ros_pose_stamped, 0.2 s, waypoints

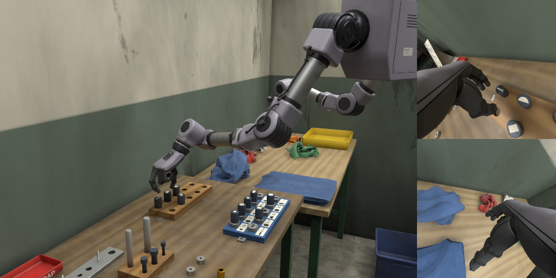R 623 -92 207, -12 -1 -99, 97 -19 -12, 96, tips 15 -12 123, 26 105 124, 5 106 125, -16 106 122, -40 102 103. L 409 618 109, 0 -1 -100, -7 -100 1, 42, tips 15 -18 125, 23 -75 125, 5 -75 125, -11 -40 66, -27 -38 59. Base. Camera -702 1149 585, 82 -53 -24, -54 -84 0
right_pose: {position: {x: 0.6232, y: -0.0919, z: 0.2070}, orientation: {x: -0.770, y: -0.635, z: 0.052, w: 0.035}}
right_gripper: {position: 0.0960}
right_thumb: {thumb_x: 0.0150, thumb_y: -0.0121, thumb_z: 0.1231}
right_index: {index_x: 0.0259, index_y: 0.1054, index_z: 0.1244}
right_middle: {middle_x: 0.0050, middle_y: 0.1063, middle_z: 0.1253}
right_ring: {ring_x: -0.0161, ring_y: 0.1062, ring_z: 0.1217}
right_little: {little_x: -0.0397, little_y: 0.1020, little_z: 0.1032}
left_pose: {position: {x: 0.4088, y: 0.6177, z: 0.1089}, orientation: {x: 0.999, y: -0.033, z: 0.000, w: 0.003}}
left_gripper: {position: 0.0419}
left_thumb: {thumb_x: 0.0151, thumb_y: -0.0183, thumb_z: 0.1245}
left_index: {index_x: 0.0231, index_y: -0.0755, index_z: 0.1255}
left_middle: {middle_x: 0.0050, middle_y: -0.0749, middle_z: 0.1251}
left_ring: {ring_x: -0.0113, ring_y: -0.0405, ring_z: 0.0657}
left_little: {little_x: -0.0270, little_y: -0.0375, little_z: 0.0590}
base: {forward: 0.0000, left: 0.0000, turn_left: 0.000}

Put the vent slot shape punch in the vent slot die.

right_pose: {position: {x: 0.6228, y: -0.0919, z: 0.2073}, orientation: {x: -0.768, y: -0.638, z: 0.050, w: 0.036}}
left_pose: {position: {x: 0.4324, y: 0.6357, z: 0.0909}, orientation: {x: 1.000, y: -0.019, z: 0.000, w: 0.002}}
left_gripper: {position: 0.0423}
left_thumb: {thumb_x: 0.0151, thumb_y: -0.0184, thumb_z: 0.1245}
left_index: {index_x: 0.0232, index_y: -0.0755, index_z: 0.1255}
left_ring: {ring_x: -0.0116, ring_y: -0.0408, ring_z: 0.0655}
left_little: {little_x: -0.0275, little_y: -0.0380, little_z: 0.0583}
base: {forward: -0.0003, left: 0.0000, turn_left: 0.000}
